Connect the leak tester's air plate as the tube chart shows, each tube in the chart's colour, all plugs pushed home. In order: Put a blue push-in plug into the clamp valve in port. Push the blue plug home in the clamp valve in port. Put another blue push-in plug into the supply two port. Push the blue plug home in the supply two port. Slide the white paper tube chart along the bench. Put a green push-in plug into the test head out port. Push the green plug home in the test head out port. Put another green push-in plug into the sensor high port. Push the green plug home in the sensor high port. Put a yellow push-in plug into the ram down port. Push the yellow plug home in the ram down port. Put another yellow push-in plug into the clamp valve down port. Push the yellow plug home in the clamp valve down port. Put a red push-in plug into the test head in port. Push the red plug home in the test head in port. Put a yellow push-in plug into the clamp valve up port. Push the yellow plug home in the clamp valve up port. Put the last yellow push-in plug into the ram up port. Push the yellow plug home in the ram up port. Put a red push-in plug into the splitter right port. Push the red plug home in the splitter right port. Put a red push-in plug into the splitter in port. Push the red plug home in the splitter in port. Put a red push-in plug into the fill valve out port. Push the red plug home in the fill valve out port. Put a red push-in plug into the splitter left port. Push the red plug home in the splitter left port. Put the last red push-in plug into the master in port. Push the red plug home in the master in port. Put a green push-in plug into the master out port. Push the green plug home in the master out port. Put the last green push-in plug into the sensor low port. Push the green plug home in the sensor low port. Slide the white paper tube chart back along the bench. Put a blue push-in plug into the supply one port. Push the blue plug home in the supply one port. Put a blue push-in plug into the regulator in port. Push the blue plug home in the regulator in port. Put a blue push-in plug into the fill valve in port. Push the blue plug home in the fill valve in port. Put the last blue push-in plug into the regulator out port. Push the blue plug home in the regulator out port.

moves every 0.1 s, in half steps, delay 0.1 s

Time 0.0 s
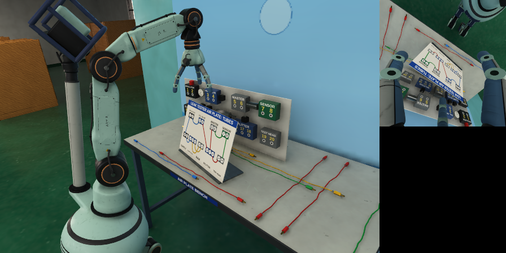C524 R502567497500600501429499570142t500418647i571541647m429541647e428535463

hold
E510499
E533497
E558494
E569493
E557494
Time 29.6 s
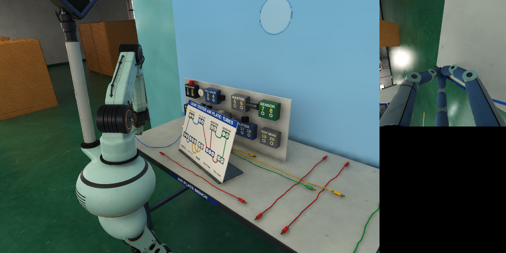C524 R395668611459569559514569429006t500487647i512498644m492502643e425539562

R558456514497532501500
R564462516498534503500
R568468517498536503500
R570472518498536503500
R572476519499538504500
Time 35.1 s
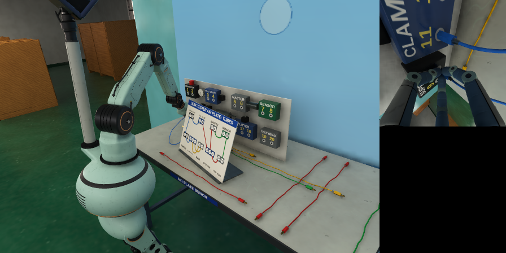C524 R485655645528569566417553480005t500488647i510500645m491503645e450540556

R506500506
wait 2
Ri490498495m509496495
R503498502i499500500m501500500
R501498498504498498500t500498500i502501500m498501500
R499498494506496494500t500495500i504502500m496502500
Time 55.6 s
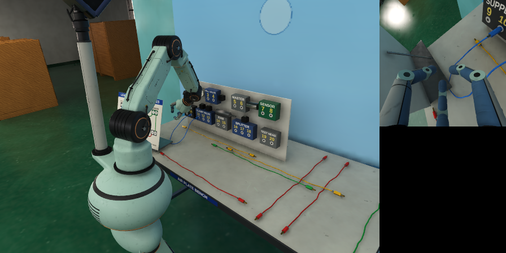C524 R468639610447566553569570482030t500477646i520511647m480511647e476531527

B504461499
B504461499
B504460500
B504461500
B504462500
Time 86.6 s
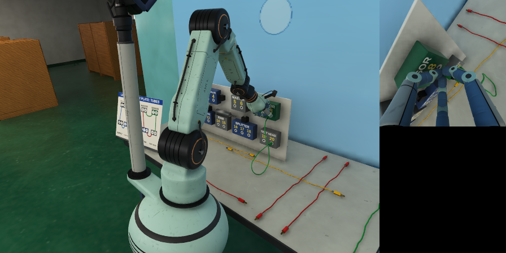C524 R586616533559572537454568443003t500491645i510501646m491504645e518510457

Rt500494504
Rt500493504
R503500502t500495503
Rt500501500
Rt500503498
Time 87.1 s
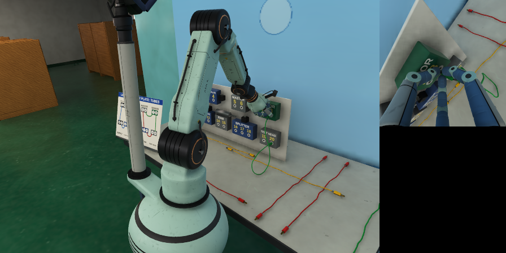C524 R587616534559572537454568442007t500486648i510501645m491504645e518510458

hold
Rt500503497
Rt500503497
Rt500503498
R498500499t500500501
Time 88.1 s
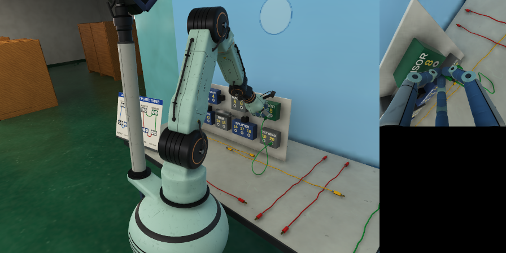C524 R583616530559571537454568443005t500488647i510500645m491502645e516508455

R490500493
hold
hold
hold
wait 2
R494492491502504501500
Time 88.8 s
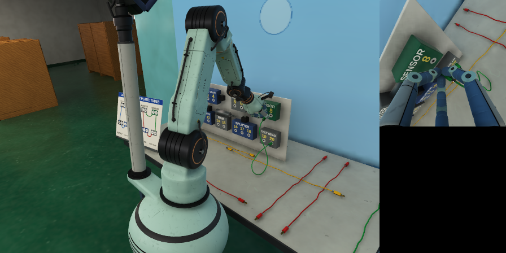C524 R581616529559572537454568443005t500488647i510500645m491502645e515507454

R488484482506510502500
R488492475508518503500
R488508471508524505500
R492526468508530505500
R495540468507534507500
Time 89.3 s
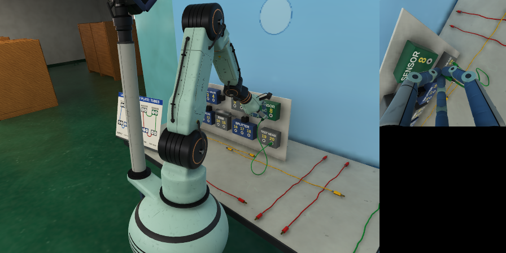C524 R579615524562571534446569452005t500488647i510500645m491501645e512506451

R499552468506536509500
R499560468506536509500
R501566469504536508500
R503568471502536504500
R504572472501536503500
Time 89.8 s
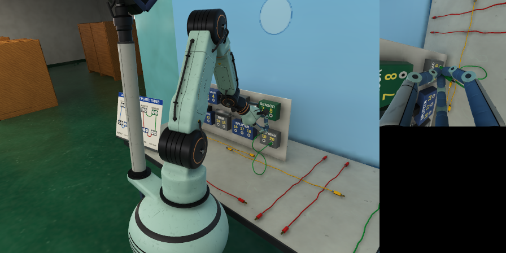C524 R579629514565574517429567477005t500488647i510500645m491501645e516511460

R506578473502536501500
R508582474502536501500
R506588473501536498500
R506594476501536496500
R505598477501536496500
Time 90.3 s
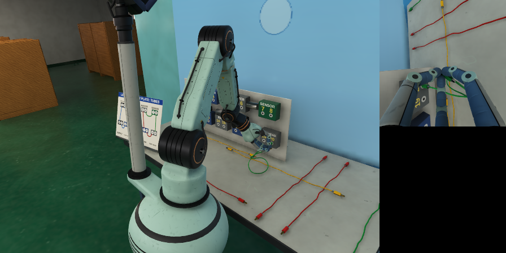C524 R580650506567574496426567503005t500488647i510500645m491501645e524524476

R506600480500532493500
R505598484500526493500
R502572494501514496500
R499546497
R498524499500500500500
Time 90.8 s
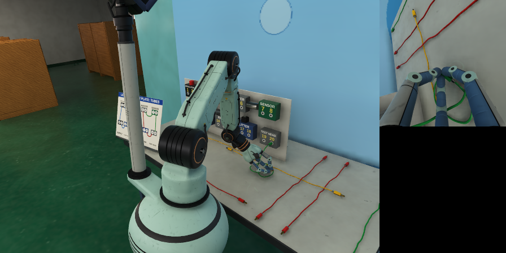C524 R582675501567571478433571521005t500488647i510500645m490501645e531547492

R500514500
R500508500
hold
hold
R503484495500502500500
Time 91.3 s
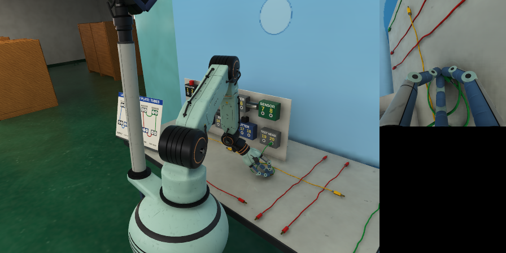C524 R582679501568571478433571522005t500487648i510500645m490500645e531550494

R507468486503504499500
R518460469503510499500
R528456449500516500500
R538460432498520499500
R544466421498524499500
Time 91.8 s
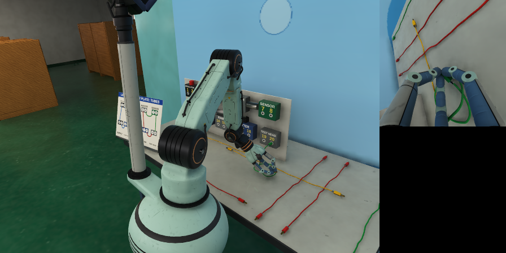C524 R584672496566571476434571526005t500488648i509500645m490500645e533543488

R548474416497526501500
R547480414497526501500
R548486412498528499500
R548490412500528500500
R548494412500528500500
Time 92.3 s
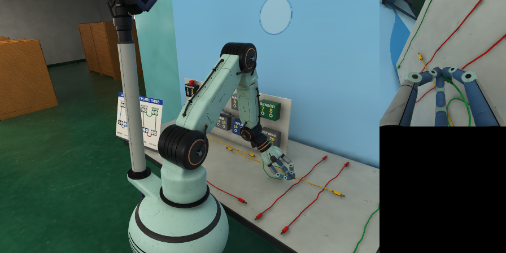C524 R598664471558570459443571541005t500488648i509501645m490499645e544537476

R550498413498530499500
R550502413499530497500
R548508412501528498500
R547514414501528498500
R548524416500528500500
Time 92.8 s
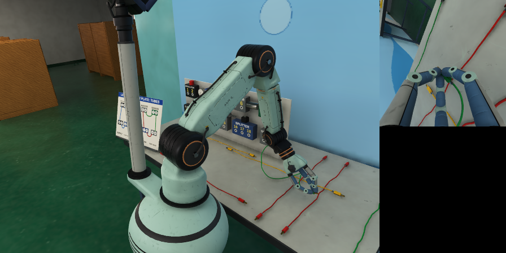C524 R611664447545571445456571556005t500488648i509501645m490499645e556539464

R542542425499524502500
R535556439499520502500
R520550465
R507536490500504500500
R500524500
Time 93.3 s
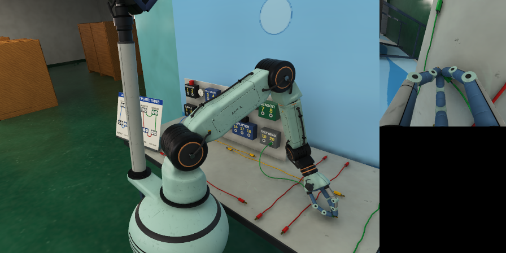C524 R621675429532571437467571563005t500488648i509501645m490499645e568551456

R499516502
hold
hold
hold
R499498502t500500499i492499496m508499496
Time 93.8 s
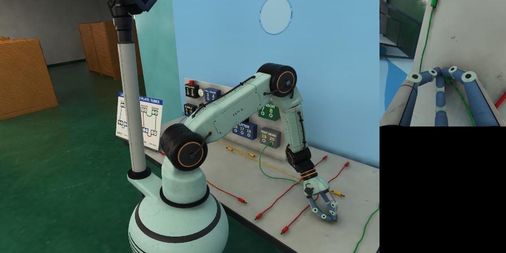C524 R621679429532571437468571563005t500487648i509501645m490499645e570554456

R497494505t500501500i500500501m501500500
R494488513t500498500i502501500m498501500
R491480518t500495500i504502500m496502500
R486470525500498500500t500491500i508506500m492506500
R484462532500496500500t500494499i506507501m494508501
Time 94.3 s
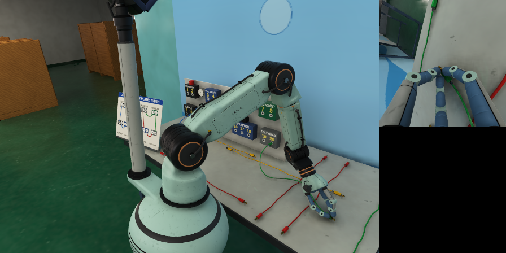C524 R619676432532571437468571563009t500485647i511502645m488500645e568552457

R481458536m497507501
R482460534500498500500i501504501m499505501
R488478521500502500500i501502501
R497498508500504500500
hold
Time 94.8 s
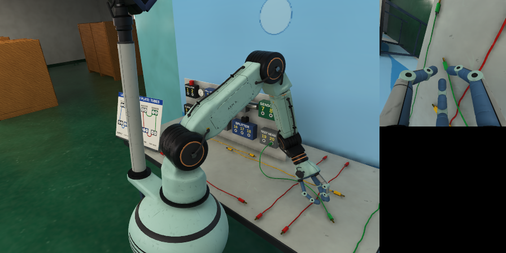C524 R615667440534571438467571563023t500480646i517509646m483508646e561544461

hold
R500500500m500501500
hold
R500500500500502500500
R503494502498506499500
R507490504497512498500
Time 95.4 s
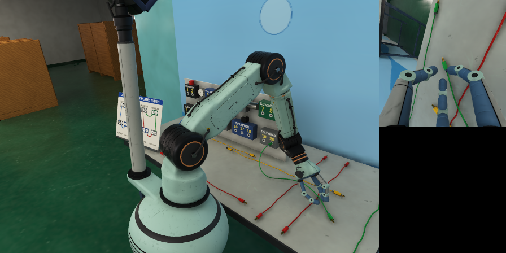C524 R615668440532571437468571563024t500479646i517509647m483510646e562545461

R512490510495518497500
R517492514496524495500
R521494516498528496500
R521496516499532497500
R520498513503534499500
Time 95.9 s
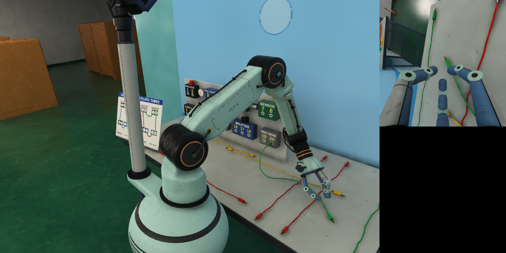C524 R618665443522568430482573566024t500479646i517509647m483510646e563549463

R519502510503532502500
R516506508503528502500
R514510504503524502500
R507510500503518502500
R505510496502512501500
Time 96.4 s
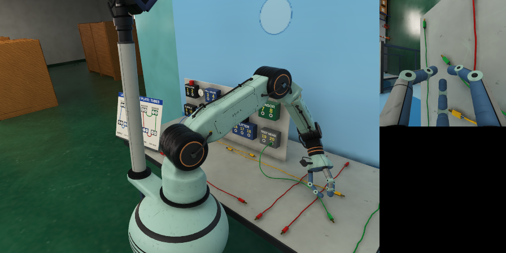C524 R622666446501570429500571570024t500479646i517509647m483510646e569559462

R502506497
hold
hold
hold
R498518484
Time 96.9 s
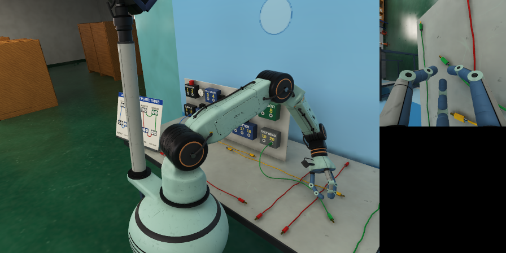C524 R623668445497571429503571570024t500479646i517509647m483510646e570561462

R496536466
R494544458
R494544458
R496538466502500501500
R498524477
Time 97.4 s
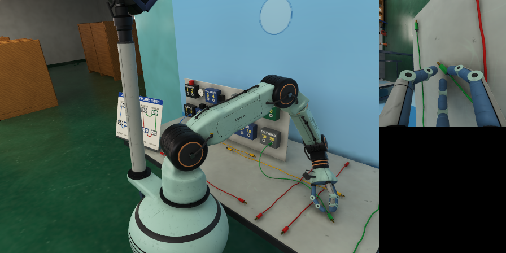C524 R622677436497571429503571570024t500479646i517509647m483510646e573565459

R499512487
hold
hold
R500502500t500509500i491496500m510495501
Ri481490491m518490492
Ri483491492m516492493
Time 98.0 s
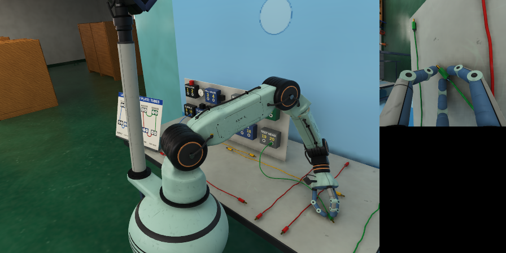C524 R621679434497571430503570571020t500481647i516508647m485508646e574566457

R500500500i487495493
Ri490500496m510501496
hold
Rm509501496
Rm509500496
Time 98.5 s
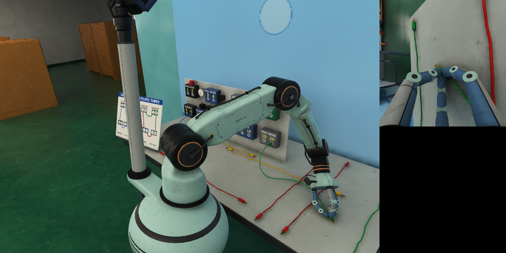C524 R621680434497571430503570571006t500488646i510502645m490502645e574566457

Ri490499495
hold
hold
R500490500
R500480500
R500466500
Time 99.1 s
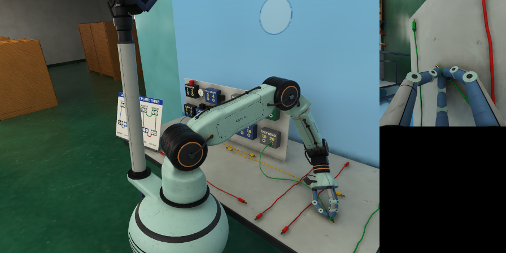C524 R621679434497571430503570571006t500488646i510503645m490503645e574566457

R500462500
R500474500
R500490500
hold
hold
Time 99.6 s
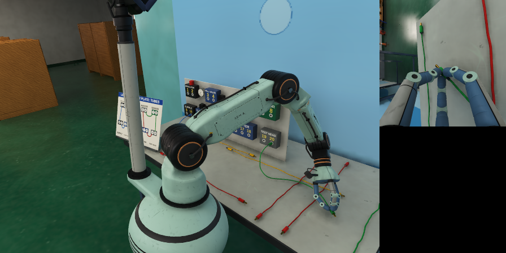C524 R621672434497571430503570571006t500488646i510503645m490503645e572560456

R497486505497494501500
R492470509496486502500
R486460517497478505500
R481458526496472507500
R477460535493468507500
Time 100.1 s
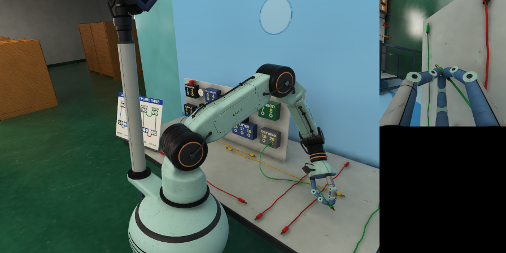C524 R620666436504569428493572569006t500488646i510503645m490503645e569555458

R475462538492466509500
R474462540492464509500
R474464540492464509500
R473466542495464508500
R473468542495464508500
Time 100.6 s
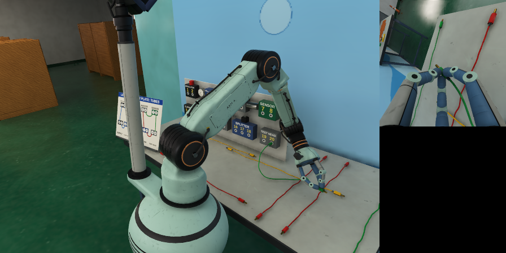C524 R613655447523565428466575557006t500488646i510503645m490503645e559543464

R471468541493464507500
R470470542493464507500
R471470543493464507500
R471470543493464507500
R471470543494464506500
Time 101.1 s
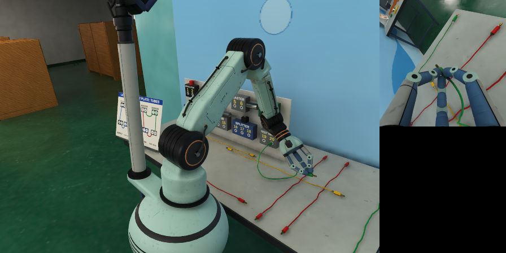C524 R606647459543563435444575537006t500488646i510503645m490503645e547533468

R471472543494464506500
R471472543494464506500
R472472546494464506500
R472472546495464504500
R472472546493462503500
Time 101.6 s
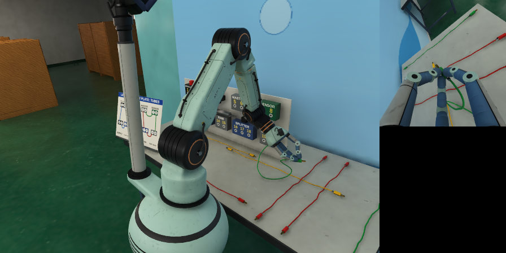C524 R599639471560562450432573511006t500488646i510503645m490503645e535525469

R470474545493462503500
R472474546495464504500
R472472551494464501500
R472472551494464501500
R472474551494462501500
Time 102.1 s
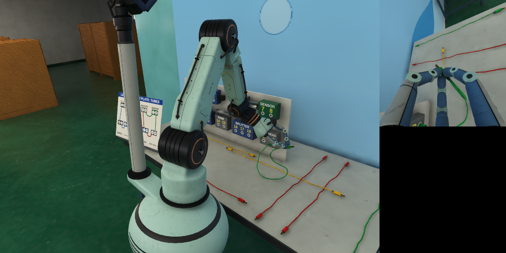C524 R591631485573561469432572482006t500488646i510503645m490503645e524518467

R472474553496462499500
R473474552496464499500
R474474555494462498500
R474474557495462497500
R476476558495462497500
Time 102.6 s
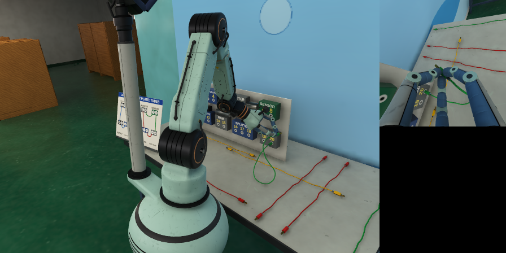C524 R584624500580560494444570456006t500488646i510503645m490503645e516512463

R477476561493464496500
R480476563493464496500
R483480566494464494500
R489484564494466494500
R497490560494472494500
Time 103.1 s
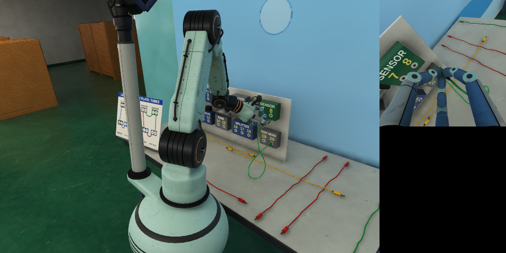C524 R578618518581556517466569437006t500488646i510503645m490503645e512510461

R507496548494480494500
R509502530496486495500
R509502515
R506502506500498500500
hold
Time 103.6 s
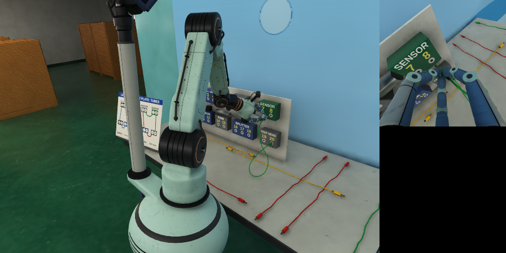C524 R579617527580554526477568430006t500488646i510503645m490503645e513512464

R500500500
hold
hold
hold
hold
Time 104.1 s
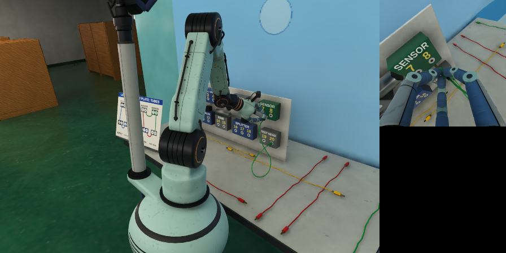C524 R580617527580554526477568430006t500488646i510503645m490503645e513512464

hold
R506498506494504506500
R512498515491510511500
R514498519488512514500
R512498518488512514500
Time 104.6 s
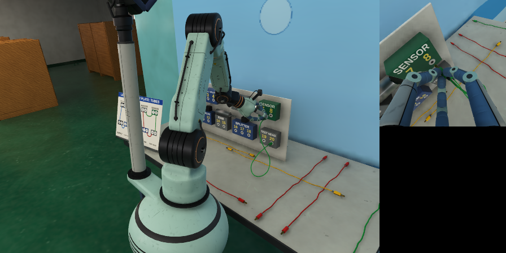C524 R581617529578558522472564429006t500488646i510503645m490503645e513512464

R513498516
R515500514
R514500512
R512498510500500500500
R513498509
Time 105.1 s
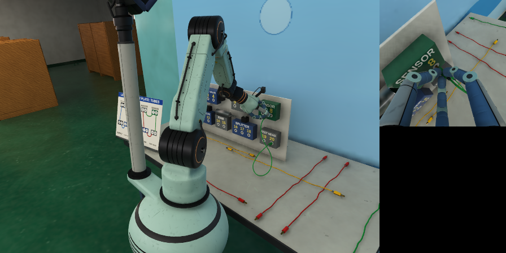C524 R584617533575564514464558427006t500488646i510503645m490504645e515514467

R512500508
R508500505
R505500503
hold
hold
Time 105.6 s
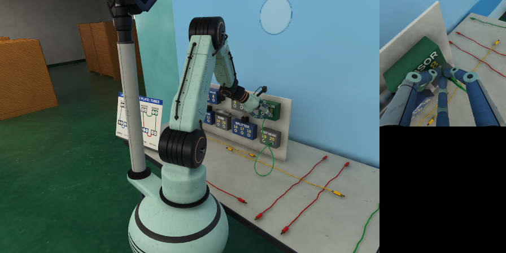C524 R586617534575564514464558427007t500488646i510504645m490506645e516515468

hold
Ri494498497m505498498
Ri499500500m501500500
R500500500501498498500t500498500i502501500m498501500
R497500498501496498500t500495500i504502500m497502500
R494500491502494497500t500495500i504502500m496502500
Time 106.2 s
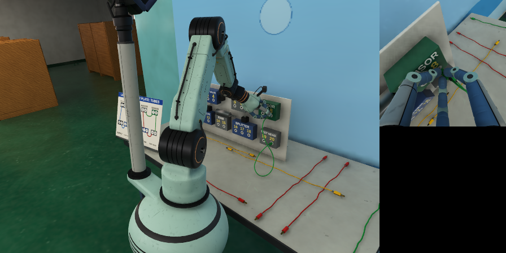C524 R586617534576564515465558427008t500488646i510505645m489506646e516515468

R490504486502492497500m497502500
R490508486504492498500i501501500
R493508488504494498500t500498500
Ri501502501m500501501
Ri502502501m499501501
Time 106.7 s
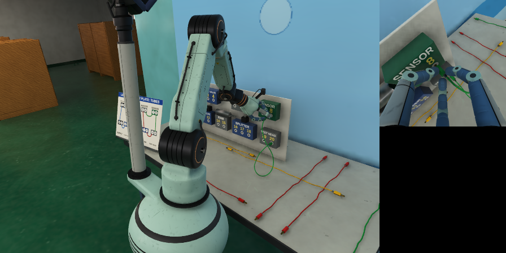C524 R584618531576561521471561427017t500483646i514507645m485508646e515513466

hold
hold
Ri482490491m518490492
Ri479488486m521488486
Ri479488485m520488485
Ri479491484m521490484
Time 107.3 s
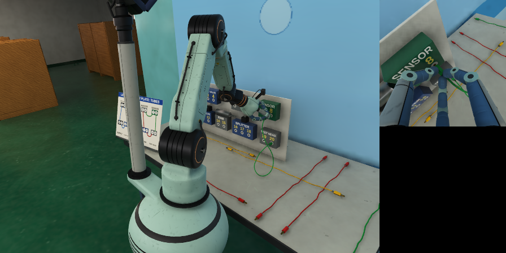C524 R584618531576561521471561427009t500482646i508504643m491505644e515513466

Rm521493484
Ri479494485
hold
hold
hold
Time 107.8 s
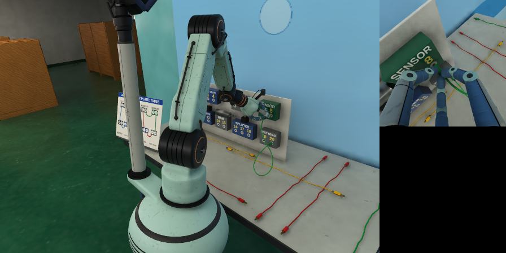C524 R584619531576562521471561427008t500481646i508500641m491501642e515513466

R506502506
R509504508
R515504514
R520502518
R520500518
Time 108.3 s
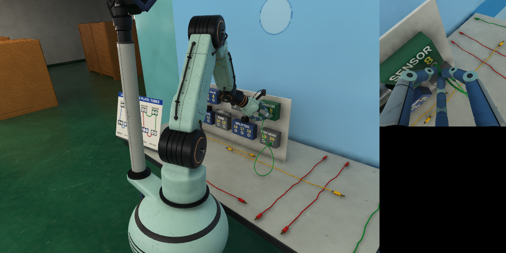C524 R584619531576562521471561427008t500481646i508500641m491501642e516514467

R520500518
R518500517
R513500516
R506502506
R497504498
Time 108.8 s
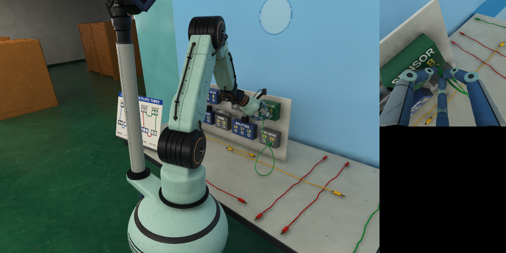C524 R585619532576562521470561426009t500481646i508504641m491504642e516515467

R497502498
R498500499
hold
hold
R497496501t500498500i499505501m501504501
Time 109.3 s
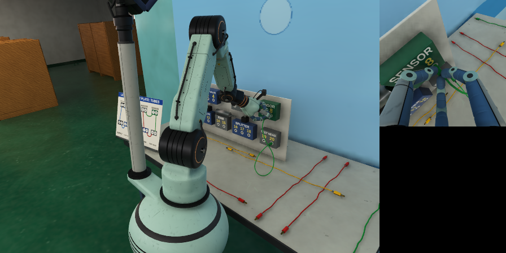C524 R585619532576561521471561427008t500480647i508500641m491501641e516514467

R491494499i515513507m487512506
R483488496i517515507m485514506
R477482495m488511505
R467474500506504499500i503502501m498502501
R458476506513510499500i497498499m503498499
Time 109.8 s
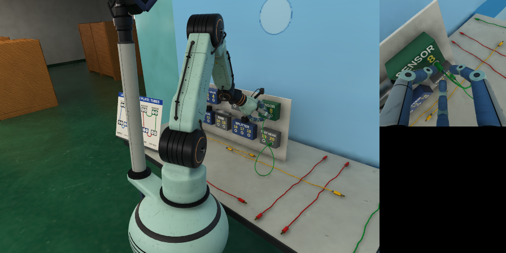C524 R582617531576561521471562427032t500479647i522514648m479513647e514512464

R452490521519518500500i496497499
R454508537521526502500m502498499
R460528543521530502500
R466540540521532502500
R473548535521532502500
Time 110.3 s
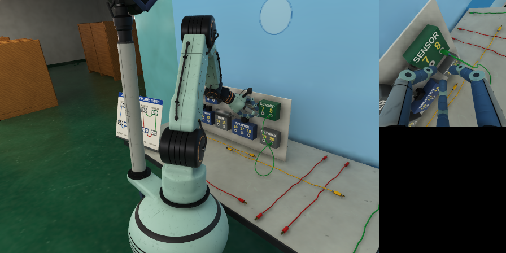C524 R570616537580558516459572444028t500478647i519511647m481511647e508514470

R475552531521532502500
R476556530521532502500
R478558526521532502500
R479562525521532502500
R480564523521530502500
